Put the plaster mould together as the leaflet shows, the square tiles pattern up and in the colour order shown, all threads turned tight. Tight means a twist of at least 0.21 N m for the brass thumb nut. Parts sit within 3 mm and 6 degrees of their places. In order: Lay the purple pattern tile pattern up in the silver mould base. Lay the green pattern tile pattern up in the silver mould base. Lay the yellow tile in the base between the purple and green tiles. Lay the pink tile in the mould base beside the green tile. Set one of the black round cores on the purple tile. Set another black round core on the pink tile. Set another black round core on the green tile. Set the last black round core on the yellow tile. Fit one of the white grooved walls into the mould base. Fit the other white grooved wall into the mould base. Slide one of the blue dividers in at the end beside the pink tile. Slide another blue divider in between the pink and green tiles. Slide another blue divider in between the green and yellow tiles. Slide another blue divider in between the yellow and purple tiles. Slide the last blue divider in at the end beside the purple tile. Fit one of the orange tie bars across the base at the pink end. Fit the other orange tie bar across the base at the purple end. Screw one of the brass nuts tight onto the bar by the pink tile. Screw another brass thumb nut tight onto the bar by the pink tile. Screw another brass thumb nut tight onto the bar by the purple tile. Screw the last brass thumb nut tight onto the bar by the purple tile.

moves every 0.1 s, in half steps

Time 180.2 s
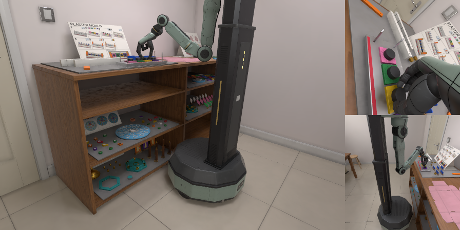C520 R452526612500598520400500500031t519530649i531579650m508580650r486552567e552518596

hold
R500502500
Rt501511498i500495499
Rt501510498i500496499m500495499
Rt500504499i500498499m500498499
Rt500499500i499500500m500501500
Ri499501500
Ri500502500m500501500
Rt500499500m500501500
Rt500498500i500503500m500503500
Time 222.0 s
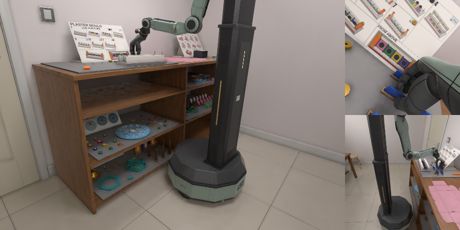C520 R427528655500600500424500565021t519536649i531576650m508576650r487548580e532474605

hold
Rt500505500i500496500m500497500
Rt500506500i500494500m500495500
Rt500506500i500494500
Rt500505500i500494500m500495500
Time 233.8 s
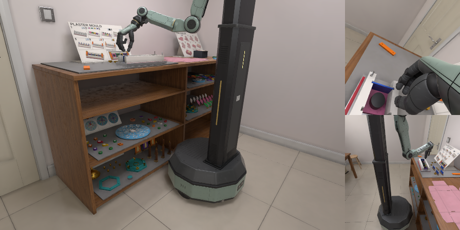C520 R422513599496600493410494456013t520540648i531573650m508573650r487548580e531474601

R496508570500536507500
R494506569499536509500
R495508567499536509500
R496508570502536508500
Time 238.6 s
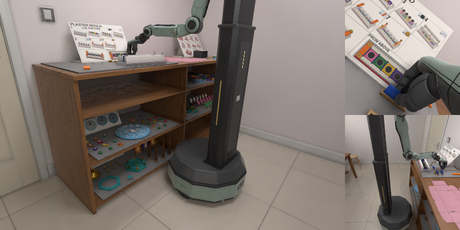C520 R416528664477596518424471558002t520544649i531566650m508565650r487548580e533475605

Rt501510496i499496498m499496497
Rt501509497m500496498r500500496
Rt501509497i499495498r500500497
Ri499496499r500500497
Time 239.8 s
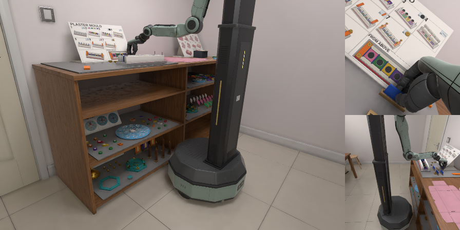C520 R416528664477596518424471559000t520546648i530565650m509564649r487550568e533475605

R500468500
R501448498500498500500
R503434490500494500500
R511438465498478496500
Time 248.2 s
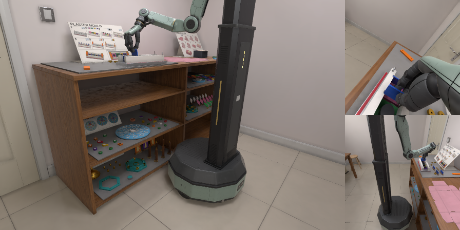C520 R434514597505599489429496430000t519546648i531565650m508564650r487552567e530474603

R500510500
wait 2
Rt500507498m500495498
hold
R500508500500498500500
hold
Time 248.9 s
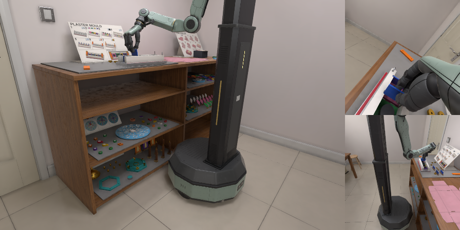C520 R434514597505599489430496429000t520546648i531565650m508564650r487552567e530474604

R501508498
R500510496
R498510496
hold
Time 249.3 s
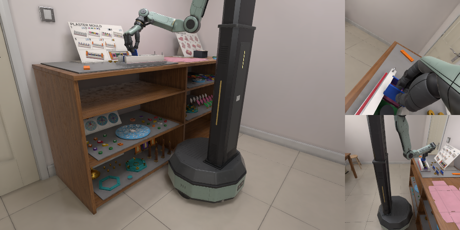C520 R434514596505599489430495429000t520547648i531566650m508564650r487552567e530474603

hold
R502508501
R502510501
R502512501
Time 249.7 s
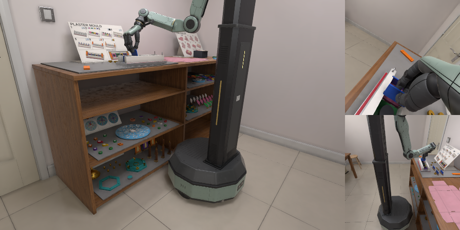C520 R434514596505599489430495429000t520547648i531566650m508565650r487552567e529474603

hold
hold
R502506501
R502500501
R502498501
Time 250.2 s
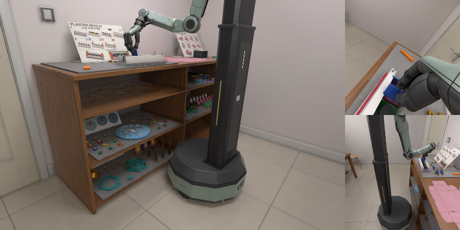C520 R434514596505599489430496429000t519546648i531566650m508565650r487552567e530474603

R501494498
hold
R500498500
hold
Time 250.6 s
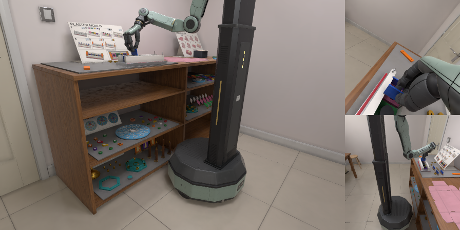C520 R434513596505599489430496429000t519546648i531565650m508564650r487552567e530474603

hold
R502500501499498502500
R502498501496498502500
R502498501495500504500
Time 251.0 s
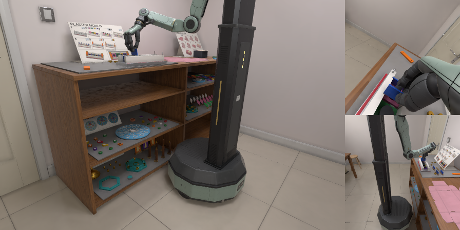C520 R434513596504599487431493428000t519546648i531565650m508564650r487552567e530474604

R501500503495500504500
R502502504495500504500
R502502501497498505500
R502500501498498503500
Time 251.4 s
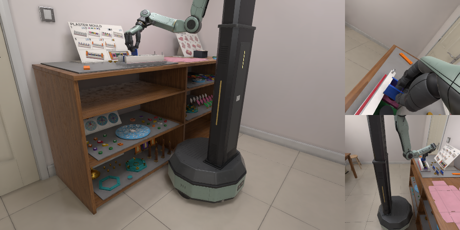C520 R434513597501599484431489428000t519546648i531565650m508564650r487552567e531474604

R501500503496500502500
R501500503495500504500
R503502502497500505500
R502504501
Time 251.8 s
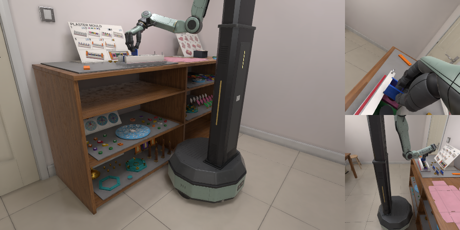C520 R435514597498598482432485428000t519546648i531565650m508564650r487552567e533475604

R500506500
R500506500
R500506500
R500508500
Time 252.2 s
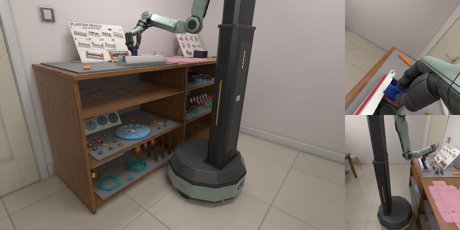C520 R435514597497598482432485428000t519546648i531565650m508564650r487552567e533475604

Rt500507498i499495498m499495497
hold
hold
R500504500
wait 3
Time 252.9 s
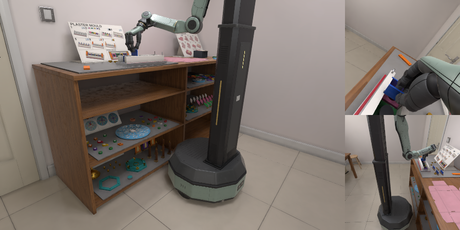C520 R435514597498598482432485428000t519546648i531565650m508564649r487552567e533475604

hold
R498506499
R497506498
R497506498
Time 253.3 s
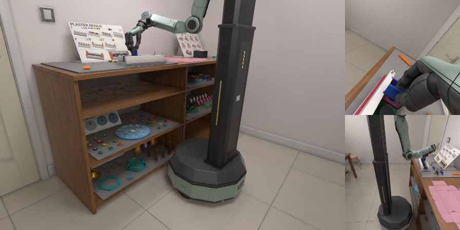C520 R434514597498598482432485428000t519546648i531565650m508564649r487552567e533475604

hold
R501506503
R501508503
R500510500
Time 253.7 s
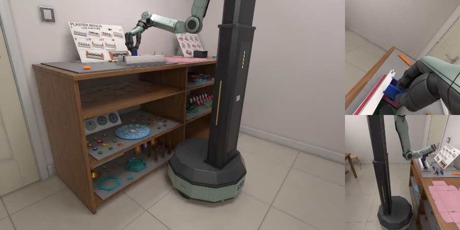C520 R434514597497598482432485428000t519546648i531565650m508564649r487552567e533475604

hold
hold
R502502501
R502496501
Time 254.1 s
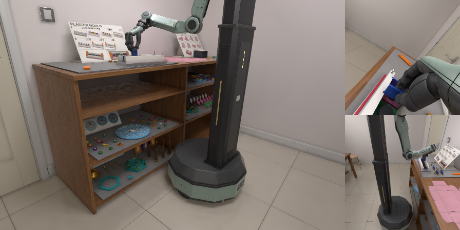C520 R434514597498598482432485428000t519546648i531565650m508564649r487552567e533475604

R500494500m500496499
R498490499
hold
hold
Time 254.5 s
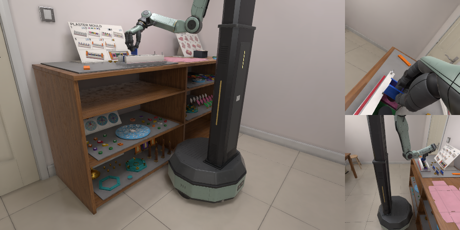C520 R434513597498598482432485428000t519545648i531565650m508564650r487552567e532475604

hold
R503500499
R503498499504502500500
R501498498507504500500
R502500497
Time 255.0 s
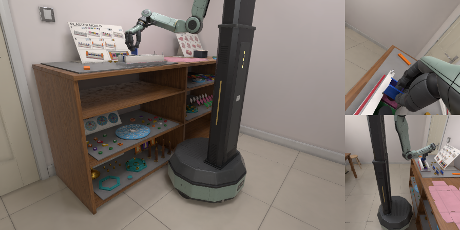C520 R435513597498599485431488429000t519545648i531565650m508564650r487552567e533475603

R503506499502502501500
R500508500502500501500
R500508500
R500506500
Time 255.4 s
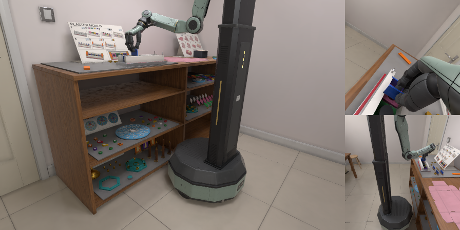C520 R435514597497599486431488429000t519545648i531565650m508564650r487552567e534475603

R500506500
R500506500
hold
hold
hold
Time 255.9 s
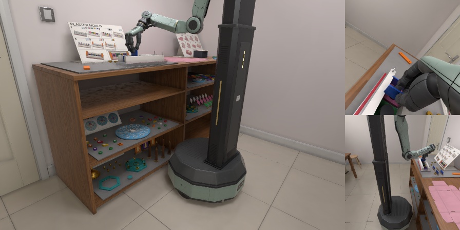C520 R435515597497599486431488429000t519545648i531565650m508564650r487552567e534475603

R502512501
R502526501
R500530500
R500528500
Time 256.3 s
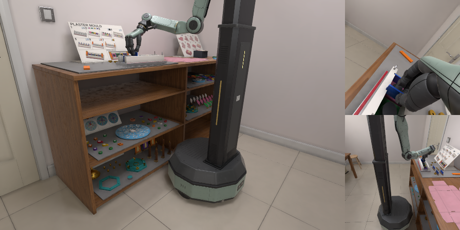C520 R435519597497599486431488429000t519545648i531565650m508564650r487552567e535475603

R500520500
R502512501
hold
hold
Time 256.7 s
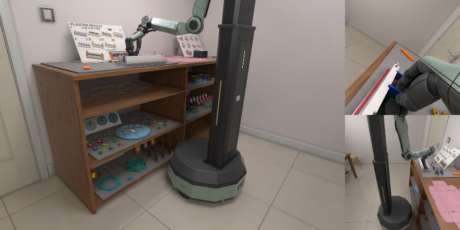C520 R435522597497599486431488429000t519546648i531565650m508564650r487552567e535475603

R500502500
R500504500
hold
hold
R500500500
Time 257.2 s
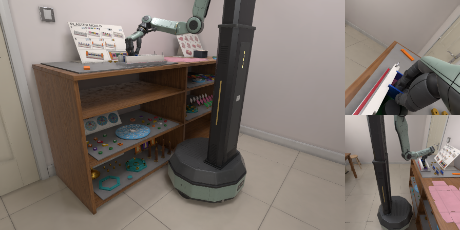C520 R435522597497599486431488429000t519546648i531565650m508564650r487552567e535475603

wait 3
Rt500504499i499498499m500497498
Rt500501500i500499500m500499500
Rt500499500i500501500m500501500
hold
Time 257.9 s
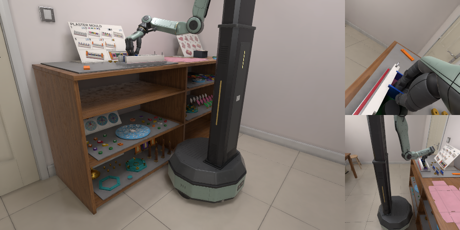C520 R435522597497599486431488429002t519545649i531566650m508565650r487552567e535475603

Rt500499500i500501500m500501500
Rt500498500i500501500m500501500
Rt500495500i500504500m500504500
Rt500492500i500507500m500508500r500498505
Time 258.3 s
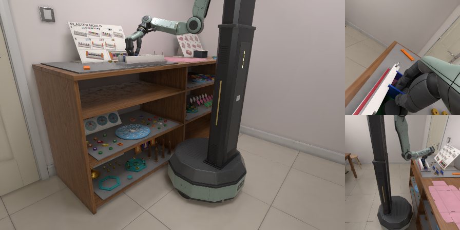C520 R435522597497599486431488429005t519544648i531568650m508567650r487552567e535475603

Rt500491500r500499506
Rt500492501m500504500r500499506
Rt500494501r500499506
Rt500495501r500498505
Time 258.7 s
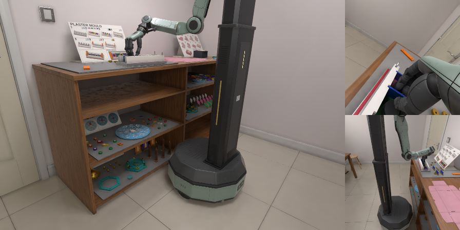C520 R435522597497599486430488429018t520537648i531574650m508574650r487550575e535475603

Rr500498504
hold
hold
R500492500t499495501i500502500m500502500r500500501
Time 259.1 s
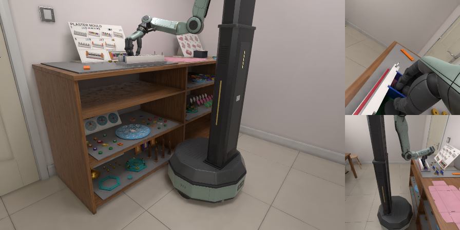C520 R435522597497599486430488429020t520535649i531574650m508574650r487548579e535475603

R501478503500502500500
R505458512500506500500t499500500
R509448524502514501500t500504500
R517458550503530499500
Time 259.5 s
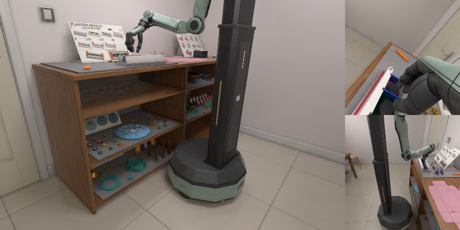C520 R436513601496599487425488435023t519534649i531576650m508576650r487548580e536476602

R525476573504544498500t501503500
R529490585504552498500
R530496587505554496500
R530500587505554496500
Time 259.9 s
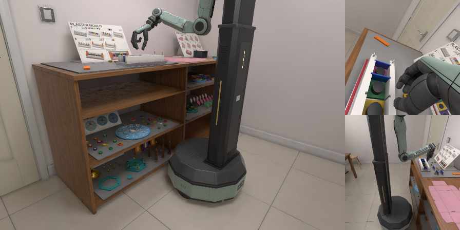C520 R442510620494599491405491469021t520536649i531576650m508576650r487548580e546477600

R529502589505554496500
R529508589505554496500
R529510589506554494500
R529514589506554494500
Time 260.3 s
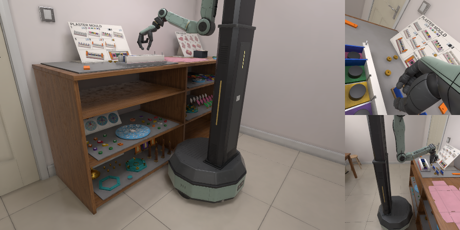C520 R449512639495600496401495509021t520536649i531576650m508576650r487548580e552477598

R527516588506554494500
R527522588503554495500
R526524585503552495500
R525524580503548495500
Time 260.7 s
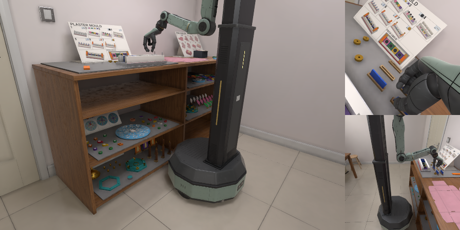C520 R455516658497600498412498547021t520536649i531576650m508576650r487548580e552477598

R522522569503542495500
R516516551503532495500
R509512536502522497500
R505506519503512499500
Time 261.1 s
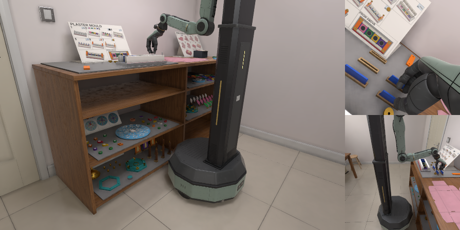C520 R458519669500600499424500565021t520536649i531576650m508576650r487548580e550477599

hold
hold
hold
hold
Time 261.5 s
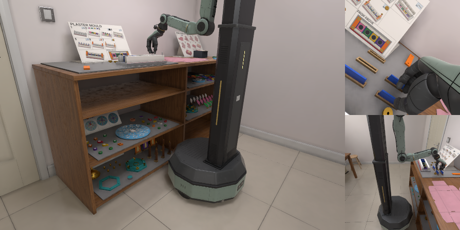C520 R459520669500600500425500566021t520536649i531576650m508576650r487548580e551477599

R499512497501498498500
R499524495499496497500
R499528495
R498528496
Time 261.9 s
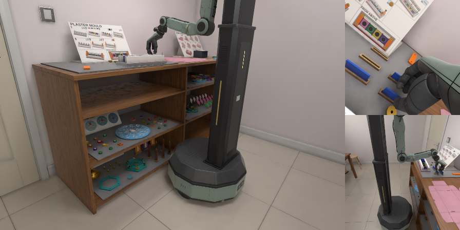C520 R458525668501600500423501564021t520536649i531576650m508576650r487548580e551477599

R499524497
R500518500
hold
R500502500
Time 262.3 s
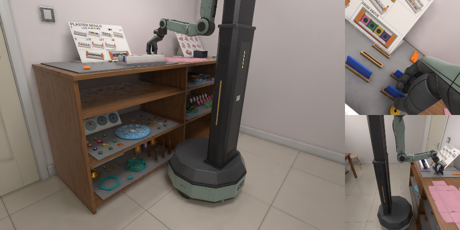C520 R458528668501600500424501564021t520536649i531576650m508576650r487548580e551477599

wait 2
Rt500505500i500496500m500496500
Rt500506500i500494500m500494500
Rt500506500i500494500m500494500
Rt500506500i500494500m500494500
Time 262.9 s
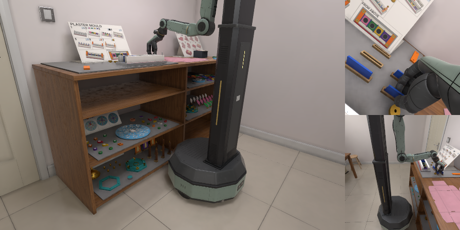C520 R458528668501600500424501564010t520542649i531570650m508571650r487548580e551477599

Rt500506500i500494500m500494500
Rt500506500i500494500m500494500
Rt500502499i499498499m500499499
Rt500505498i499498499m500498498r500500499
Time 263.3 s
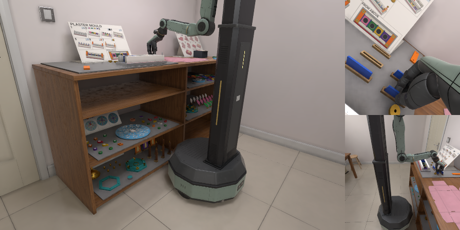C520 R458528668501600500424501564001t520545650i531565651m508566651r487548580e551477599

Rt501510496i499496498m500496497r500500497
Rt501511496i499495498r500500496
Rr500500496
Ri499494498m499495498r500500497
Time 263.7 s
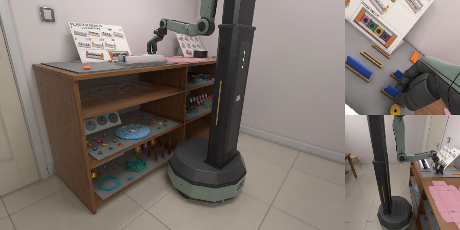C520 R458528668501600500424501564000t520547648i531566650m509566650r487548576e551477599

Rr500500497
Rr500501497
hold
R500492500i498495498r500501497
